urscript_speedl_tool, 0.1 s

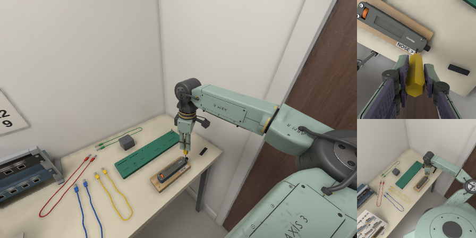R 33 411 408, 0 100 0, 31 0 95, 20. Base. Camera 567, 0 57 82, 100 0 0

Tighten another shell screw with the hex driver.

speedl(in_tool([0.000, 0.000, -0.020, 0.00, 0.00, -0.19]), a=5)
rq_move(255)
set_base([0.000, 0.000, 0.00])
